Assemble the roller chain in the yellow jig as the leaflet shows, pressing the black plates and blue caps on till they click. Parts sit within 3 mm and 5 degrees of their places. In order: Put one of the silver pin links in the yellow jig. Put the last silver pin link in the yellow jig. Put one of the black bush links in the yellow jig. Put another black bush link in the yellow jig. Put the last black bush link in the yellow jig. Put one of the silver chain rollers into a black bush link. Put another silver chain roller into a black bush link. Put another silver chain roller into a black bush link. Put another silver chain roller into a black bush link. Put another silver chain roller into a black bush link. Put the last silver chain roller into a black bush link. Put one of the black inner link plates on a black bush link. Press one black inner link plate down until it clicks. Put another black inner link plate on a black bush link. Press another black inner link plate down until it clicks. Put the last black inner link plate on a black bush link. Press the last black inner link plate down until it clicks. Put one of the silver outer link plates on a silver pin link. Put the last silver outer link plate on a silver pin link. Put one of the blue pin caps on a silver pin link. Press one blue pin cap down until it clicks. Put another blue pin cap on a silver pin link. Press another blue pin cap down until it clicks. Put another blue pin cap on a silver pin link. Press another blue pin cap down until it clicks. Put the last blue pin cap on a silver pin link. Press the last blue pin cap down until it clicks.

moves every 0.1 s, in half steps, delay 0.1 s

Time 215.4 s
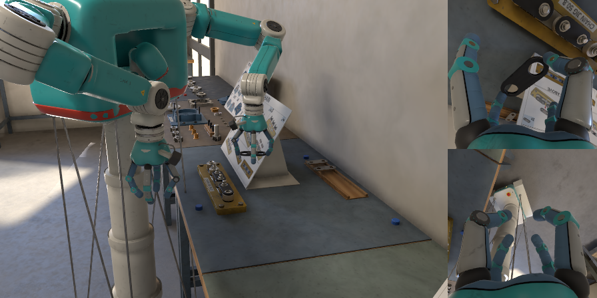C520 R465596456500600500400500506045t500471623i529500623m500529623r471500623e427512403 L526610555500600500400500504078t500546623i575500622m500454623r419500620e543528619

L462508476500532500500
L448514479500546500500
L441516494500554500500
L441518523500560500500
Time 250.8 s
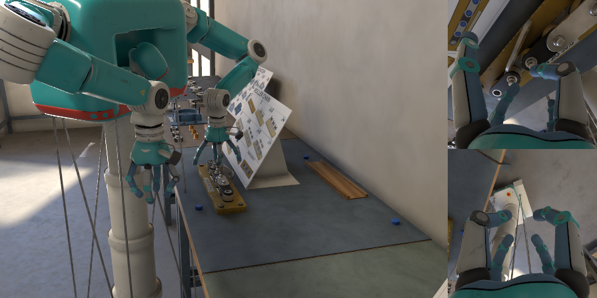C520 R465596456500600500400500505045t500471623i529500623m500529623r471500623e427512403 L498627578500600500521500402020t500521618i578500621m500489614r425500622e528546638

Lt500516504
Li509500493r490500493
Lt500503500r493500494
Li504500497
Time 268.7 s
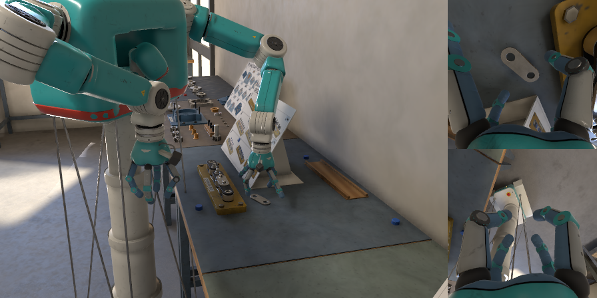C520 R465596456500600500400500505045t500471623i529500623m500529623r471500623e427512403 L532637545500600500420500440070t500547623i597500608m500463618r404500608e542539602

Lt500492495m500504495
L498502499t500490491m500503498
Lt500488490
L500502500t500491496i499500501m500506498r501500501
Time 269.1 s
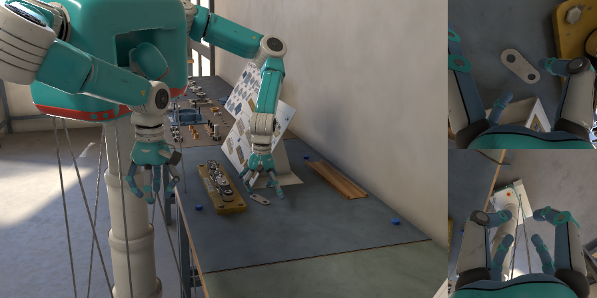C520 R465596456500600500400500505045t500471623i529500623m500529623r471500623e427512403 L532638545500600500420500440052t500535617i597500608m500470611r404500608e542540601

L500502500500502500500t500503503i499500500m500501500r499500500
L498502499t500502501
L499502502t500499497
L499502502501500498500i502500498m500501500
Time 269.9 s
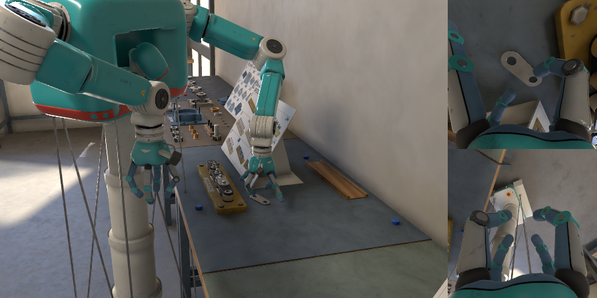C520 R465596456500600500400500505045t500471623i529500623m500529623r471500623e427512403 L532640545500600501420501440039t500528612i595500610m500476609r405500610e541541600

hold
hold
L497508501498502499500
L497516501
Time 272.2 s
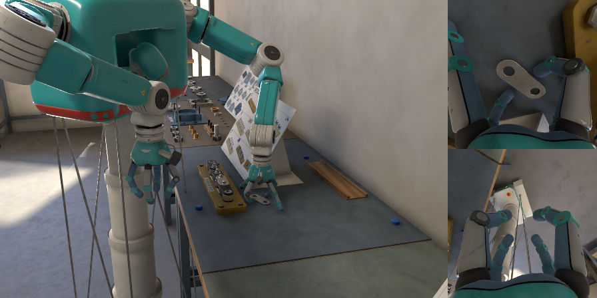C520 R465596456500600500400500505045t500471623i529500623m500529623r471500623e427512403 L532647545500600500419500441044t500529611i595500610m500472611r405500610e539546599

hold
hold
Lt500497500m500505500
hold
Lt500497500m500505500
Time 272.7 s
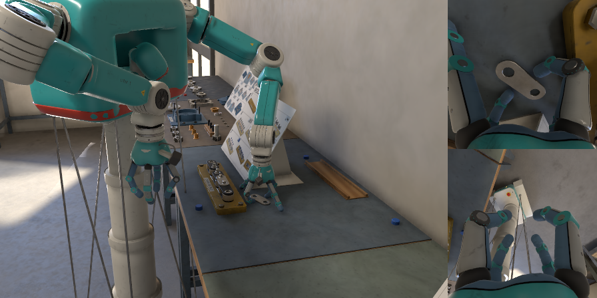C520 R465596456500600500400500505045t500471623i529500623m500529623r471500623e427512403 L532647545500600500419500441041t500528611i595500610m500473611r405500610e539546599

Lt500495500m500505500
Lm500505500
Lt500496500m500505500
Lt500497500m500505500
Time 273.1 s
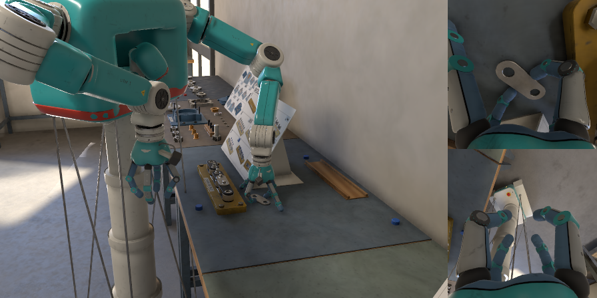C520 R465596456500600500400500505045t500471623i529500623m500529623r471500623e427512403 L532647545500600500419500441031t500523611i595500610m500479611r405500610e539546599

Lt500497500m500501500
L499500502t500500499i501500499m500503498r499500499
Lt500498498i498500502m500506496r502500502
Li496500504r504500504
Lt500497499i494500504r506500504
L498500499i495500504m500505498r505500504
Li495500504r505500504
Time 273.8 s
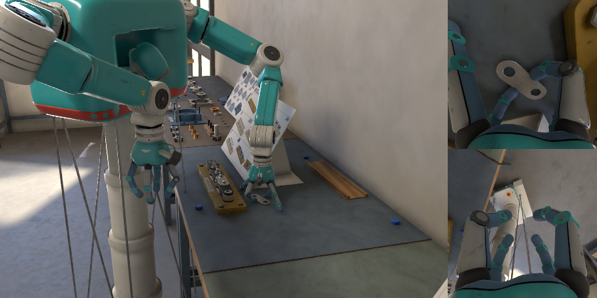C520 R465596456500600500400500505045t500471623i529500623m500529623r471500623e427512403 L532647545500600500419500441027t500522610i592500612m500481610r409500613e539546599

Lt500497499i495500504r505500504
hold
hold
L497494501
L497486501
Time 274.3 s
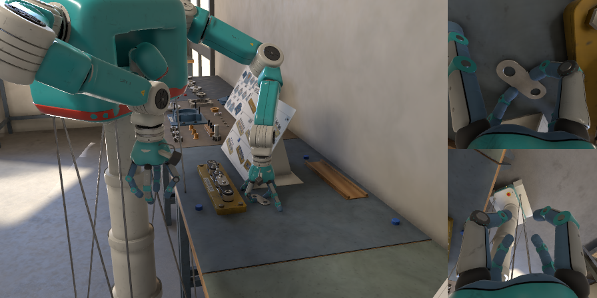C520 R465596456500600500400500505045t500471623i529500623m500529623r471500623e427512403 L532647544500600500419500441027t500522611i591500613m500481610r409500614e539546599

L499480502
L500478500
L498478499
L498478499t500496498m500505498
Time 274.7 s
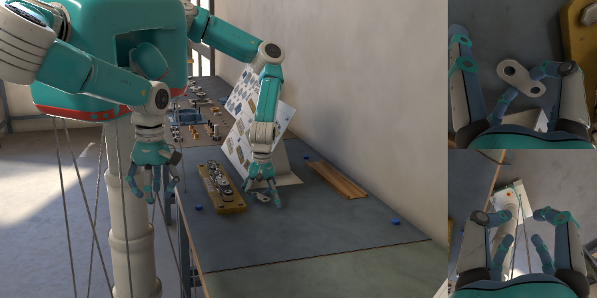C520 R465596456500600500400500505045t500471623i529500623m500529623r471500623e427512403 L532644545500600500419500441027t500522611i587500616m500482611r413500616e540544599

L500476500
L500474500
L499472502
L497472501
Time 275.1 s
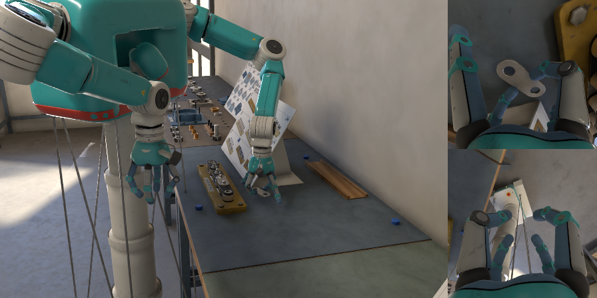C520 R465596456500600500400500505045t500471623i529500623m500529623r471500623e427512403 L532639544500600500419500441027t500521611i587500616m500481611r414500617e541541601

hold
L498492499
hold
hold
L499480502
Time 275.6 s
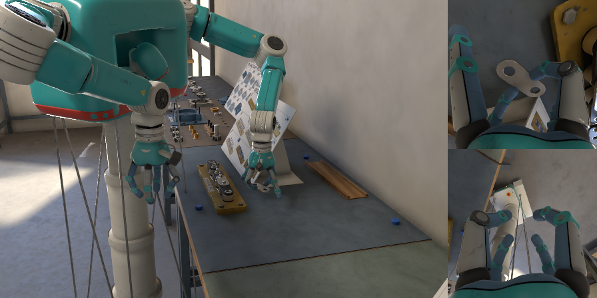C520 R465596456500600500400500505045t500471623i529500623m500529623r471500623e427512403 L532636544500600500419500441027t500521611i587500616m500481611r414500617e542539601

L499464504
L490458509499504502500
L478460520499506502500
L467472533500510500500
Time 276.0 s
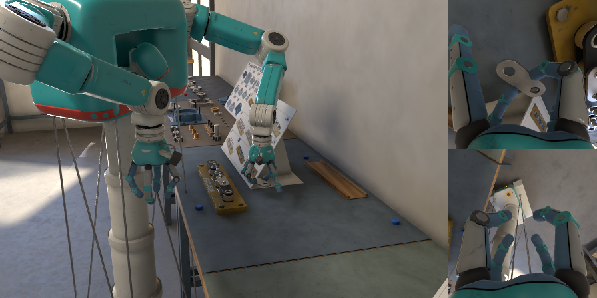C520 R465596456500600500400500505045t500471623i529500623m500529623r471500623e427512403 L531630545500600500418500442027t500521611i587500616m500481611r414500617e543535603

L456486546500514500500
L450494550500516500500
L450496550500516500500
L450496552500516500500
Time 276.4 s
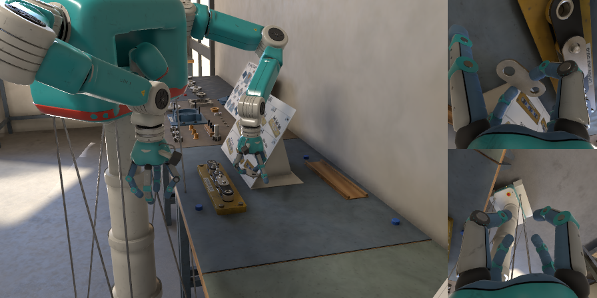C520 R465596456500600500400500505045t500471623i529500623m500529623r471500623e427512403 L523626554500600500413500451027t500521611i587500616m500481611r414500617e543532610

L450496550500516500500
L450498550502516501500e496502524
L448498550501516503500e494502523
L450496550500516500500e492504527
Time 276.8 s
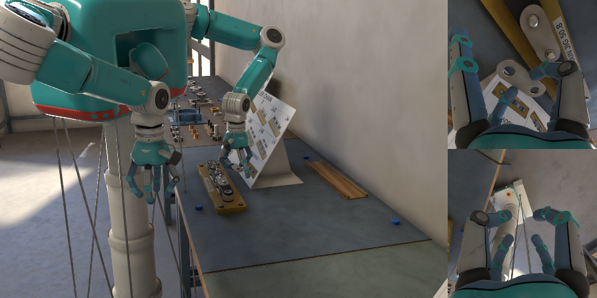C520 R465596456500600500400500505045t500471623i529500623m500529623r471500623e427512403 L512626565500600500408500462027t500521611i587500616m500481611r414500617e542533617

L450498550500516500500
L453500547500516500500
L461502539500514500500
L471508528500510500500
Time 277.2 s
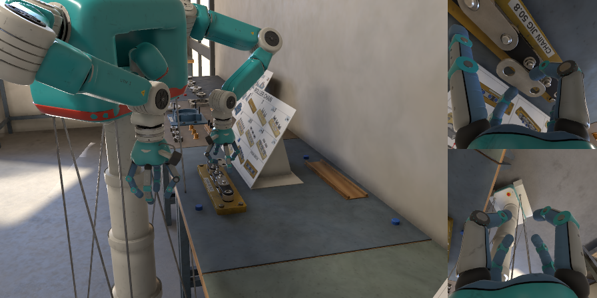C520 R465596456500600500400500505045t500471623i529500623m500529623r471500623e427512403 L501627575500600500404500473027t500521611i587500616m500481611r414500617e540535623

L483514517
L493510508
hold
hold
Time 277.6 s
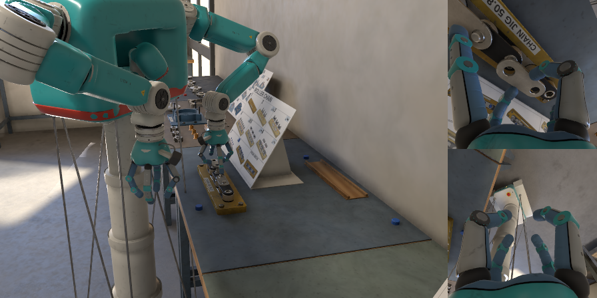C520 R465596456500600500400500505045t500471623i529500623m500529623r471500623e427512403 L497629579500600500403500478027t500521611i587500616m500481611r414500617e538538625

L499504497
L499508497m500506497r499500499
L499510497
L498508499m500505498
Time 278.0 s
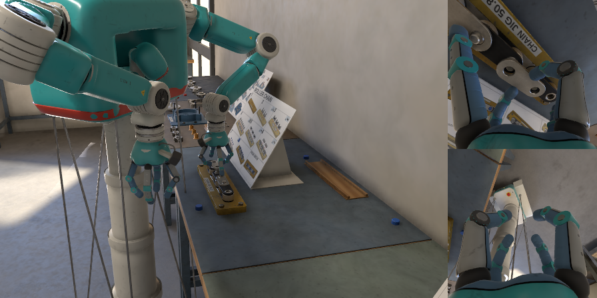C520 R465596456500600500400500505045t500471623i529500623m500529623r471500623e427512403 L497631579500600500403500477027t500521611i587500616m500481611r414500617e538539625

L497506501i501500499r501500500
L499504502t500497499r502500501
L499502502m500505497
L499500502500502500500i499500501r502500501
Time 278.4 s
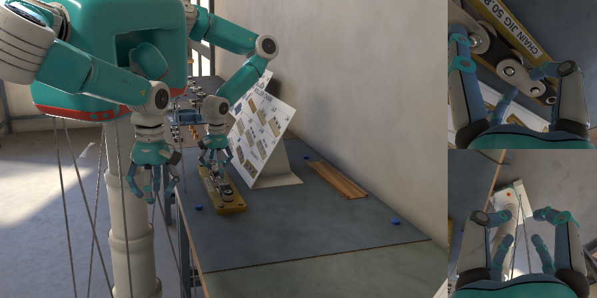C520 R465596456500600500400500505045t500471623i529500623m500529623r471500623e427512403 L497633579500600500403500477027t500521611i588500615m500481612r415500617e537540625

hold
hold
Lt500498498i499500500m500504498
Lt500499499m500501499r499500500
Lt500501500m500499500
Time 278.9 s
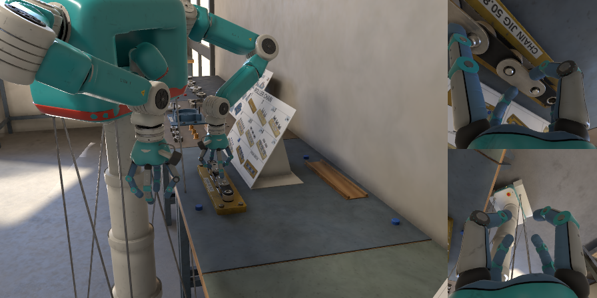C520 R465596456500600500400500505045t500471623i529500623m500529623r471500623e427512403 L497633579500600500402500478027t500522611i588500615m500482612r416500618e537540625

Lt500502500i498500501m500497500
Lt500504500i498500501m500496500
Lt500505500m500495500
Lt500506500i505500496m500491500r495500496
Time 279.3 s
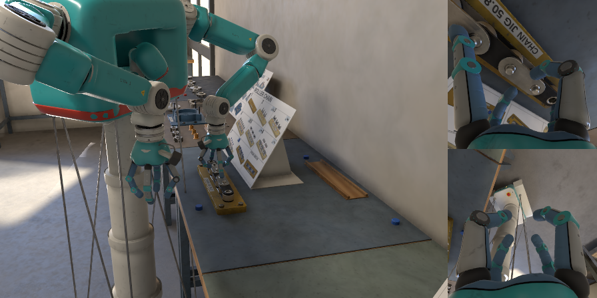C520 R465596456500600500400500505045t500471623i529500623m500529623r471500623e427512403 L497633579500600499402500478030t500523611i587500616m500480612r415500617e537540625

Lt500504500i511500491r493500495
Li509500492r492500494
Li506500494m500498500r492500494
L498494499i504500497
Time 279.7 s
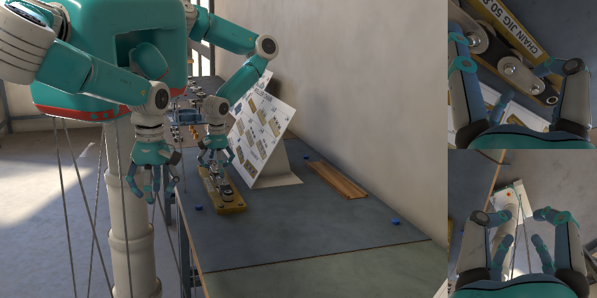C520 R465596456500600500400500505045t500471623i529500623m500529623r471500623e427512403 L497633579500600500402500478043t500529611i593500611m500472612r409500613e537540625

L498480499i502500498
L500466500i501500499r498500498
L500460500
L498464499
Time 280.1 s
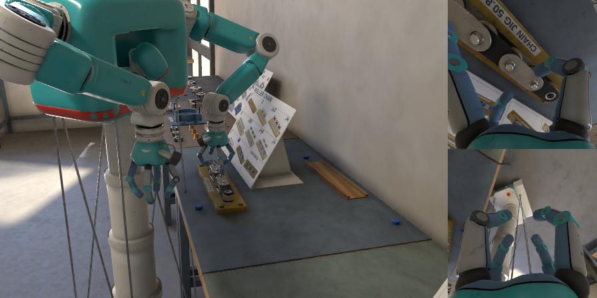C520 R465596456500600500400500505045t500471623i529500623m500529623r471500623e427512403 L497629579500600500402500478044t500529611i596500608m500471612r404500609e538538625

L500478500r498500498
hold
hold
L497498501
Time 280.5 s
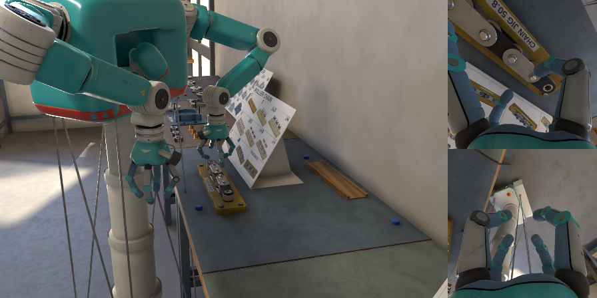C520 R465596456500600500400500505045t500471623i529500623m500529623r471500623e427512403 L497624579500600500402500478044t500529611i596500608m500471612r405500610e539535626

Li500500501
Lt500505504i497500503m500495504r501500500
Lt500517511i489500508m500481511r508500506
Lt500534513i481500513m500466513r517500511
Lt500536508i480500512m500462507r518500510
Lt500526502i485500508r513500506
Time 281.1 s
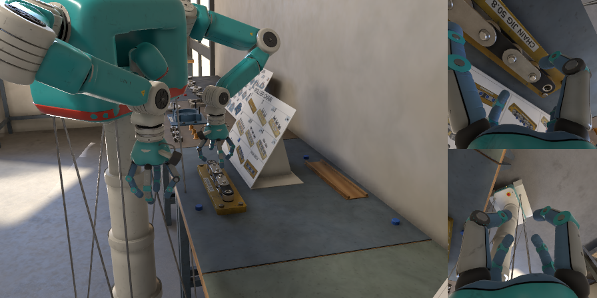C520 R465596456500600500400500505045t500471623i529500623m500529623r471500623e427512403 L497624579500600500402500478076t500544622i588500615m500455622r414500617e539535626

Lt500514498m500485498r506500501
Lm500494499r500500499
hold
L501496496t500497500i495500500m500505500r502500498
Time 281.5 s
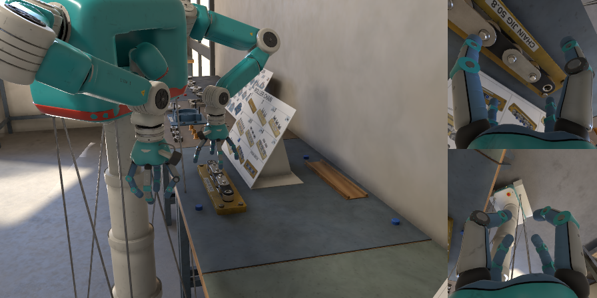C520 R465596456500600500400500505045t500471623i529500623m500529623r471500623e427512403 L497624579500600500402500478126t500571623i573500623m500428623r430500625e539535626

L511494476500496500500t500487500i487500500m500512500r511500499
L522494450500492500500m500512500e515494457
L534494423500490500500t500490500i488500500m500511500r511500500
L542496405500490500500t500494500i488500500m500511500r511500500
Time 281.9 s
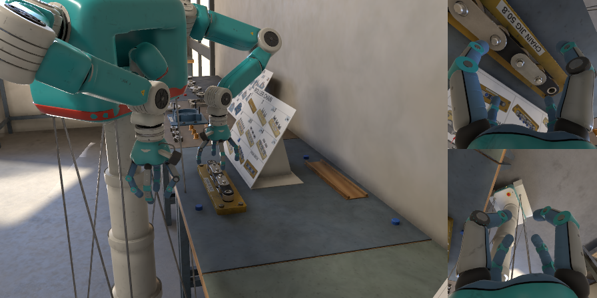C520 R465596456500600500400500505045t500471623i529500623m500529623r471500623e427512403 L500624574500600500403500475111t500562623i562500623m500437624r437500624e540534622

L544498399500490500500t500495500i488500500m500511500r512500500
L546498400500488500500t500496500i488500500m500511500r511500500
L549498403498486499500t500495500i488500500m500511500r511500500
L556498409499488497500t500493500i488500500m500511500r511500500
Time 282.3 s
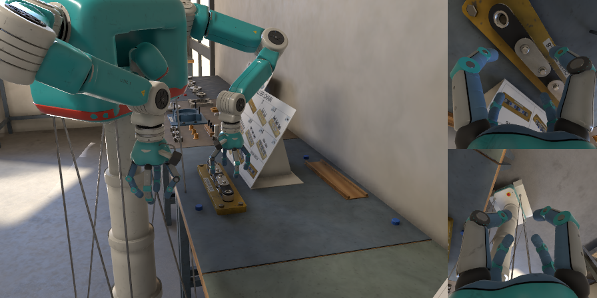C520 R465596456500600500400500505045t500471623i529500623m500529623r471500623e427512403 L510624552499600500405499467092t500555623i549500623m500449623r450500623e543534606

L570498427501486498500t500492500i488500500m500512500r512500500
L588496449500486500500t500491500i488500500m500512500r512500500
L601498479498486499500t500491500i488500500m500512500r512500500
L607498502498486499500t500490500i488500500m500513500r513500500
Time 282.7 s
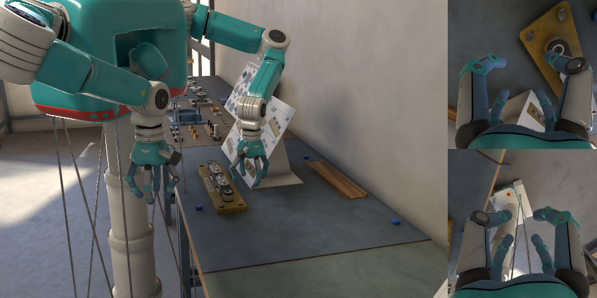C520 R465596456500600500400500505045t500471623i529500623m500529623r471500623e427512403 L526624536499600501409500458071t500546623i536500623m500462624r462500624e544533596

L608498517500488500500t500488500i495500500m500506500r506500500
L608498524501488498500t500488500i495500500m500506500r506500500
L606498525499488497500t500487500
L608498526498488499500t500497499i493500498m500508498r508500498
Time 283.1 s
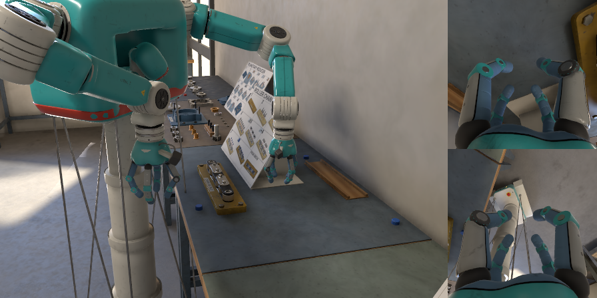C520 R465596456500600500400500505045t500471623i529500623m500529623r471500623e427512403 L549624539499600500414500449048t500533624i527500623m500472624r472500624e544531599

L607498528500488500500t500497500i499500500m500502500r502500500
L604496531501488498500t500498500
L595498542501488498500
L587498559500486500500m500499500r499500500
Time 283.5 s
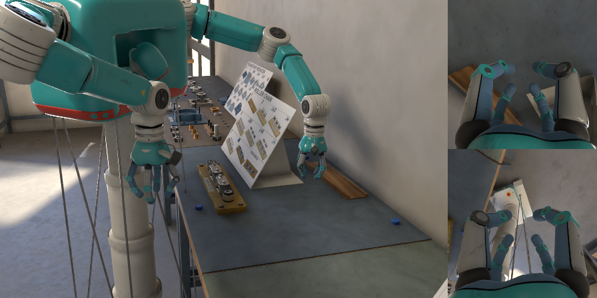C520 R465596456500600500400500505045t500471623i529500623m500529623r471500623e427512403 L573624545500600500419500441038t500527623i524500623m500476623r476500623e544532600

L565498580500486500500
L539496599501486498500
L516496610501486498500
L503496611501488498500
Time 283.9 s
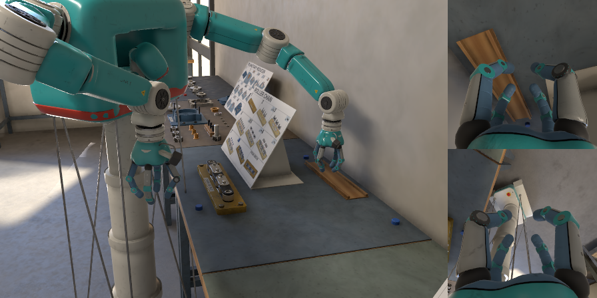C520 R465596456500600500400500505045t500471623i529500623m500529623r471500623e427512403 L587624562499600500426499433037t500525623i525500623m500475623r476500623e544533606

L496498611500488500500
L495498609500488500500
L496496611500488500500
L496496611500488500500
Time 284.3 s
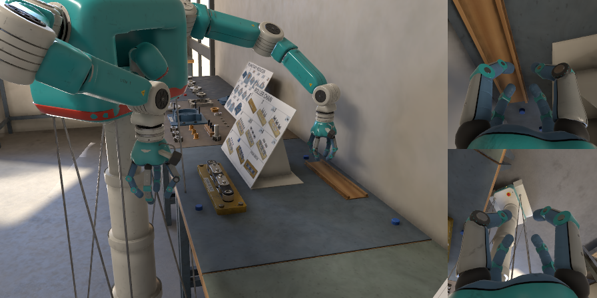C520 R465596456500600500400500505045t500471623i529500623m500529623r471500623e427512403 L588624586500600500433500426037t500525623i525500623m500475623r476500623e541529624

L495498611500488500500e479482558
L495498611500488500500e479484552
L496500611500488500500
L498506607500488500500
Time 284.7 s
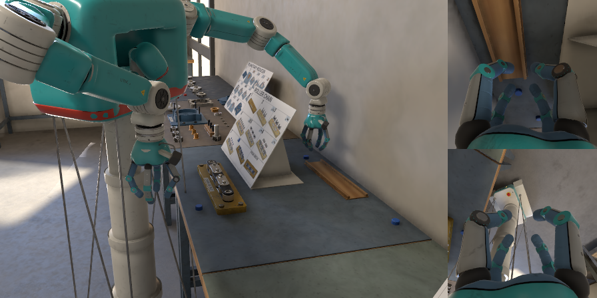C520 R465596456500600500400500505045t500471623i529500623m500529623r471500623e427512403 L587624610500600500440500420037t500525623i525500623m500475623r476500623e536526638

L497524597500490500500
L496542582500492500500
L496552552
L498552525500498500500
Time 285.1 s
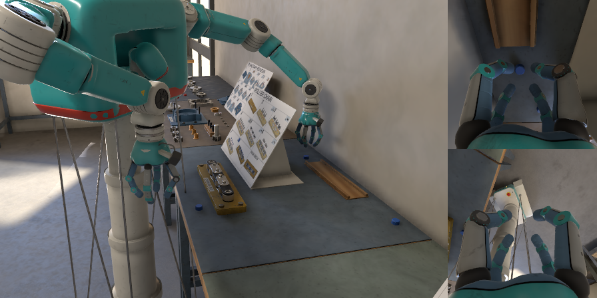C520 R465596456500600500400500505045t500471623i529500623m500529623r471500623e427512403 L586629632500600500446500416037t500525623i525500623m500475623r476500623e532529644

L500530506
L499508502
hold
hold
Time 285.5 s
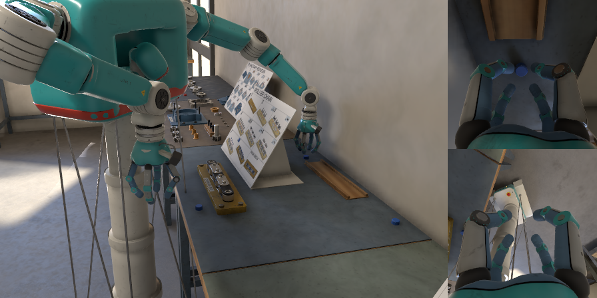C520 R465596456500600500400500505045t500471623i529500623m500529623r471500623e427512403 L586637635500600499447499415037t500525623i525500623m500475623r476500623e531536641

L500512500503500499500
L501524503
L501530503
L499528502
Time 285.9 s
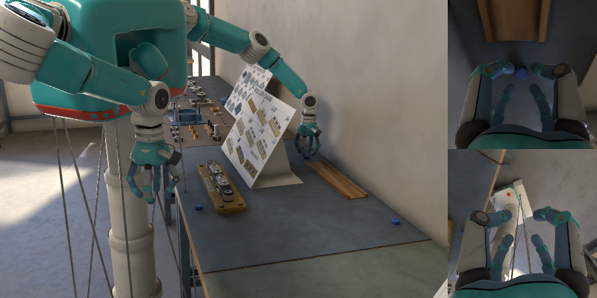C520 R465596456500600500400500505045t500471623i529500623m500529623r471500623e427512403 L586640635500600501447501415037t500525623i525500623m500475623r476500623e531539639

L498516499
hold
hold
Lt500495500i496500500m500504500r504500500
Lt500487500i488500500m500512500r512500500
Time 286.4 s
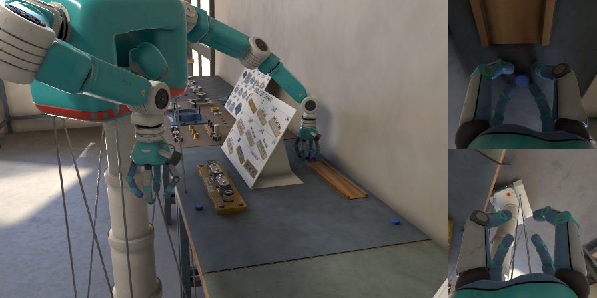C520 R465596456500600500400500505045t500471623i529500623m500529623r471500623e427512403 L586644635500600501447501415036t500525623i525500623m500475623r476500623e531543636

Lt500489500i490500500m500510500r510500500
Lt500491496i486500494m500514494r514500494
Lt500484490i476500485m500525485r524500485
Lt500479486i470500479m500531478r530500479
